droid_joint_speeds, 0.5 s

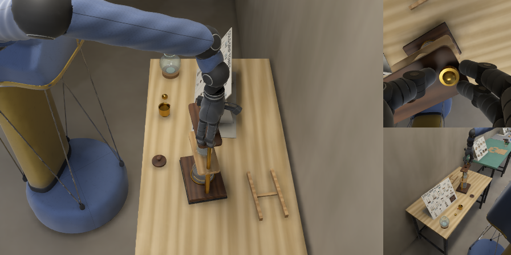R joints 132 32 -145 103 -54 28 -108, 785 -300 362, -1 1 -100, -15 -99 0, 28, tips 0 -26 176, 15 25 178, -15 24 178. Torso joints 732. Base. Camera 924 -1182 1421, -15 64 -75, 97 23 1

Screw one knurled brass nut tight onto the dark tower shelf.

[0.01, -0.03, -0.05, 0.01, 0.05, 0.01, -1.63, 0.89, 0.000, 0.010, 0.000, 0.000, -0.015, 0.000, 0.000, -0.012, 0.000, 0.001, 0.000, 0.000, 0.000]
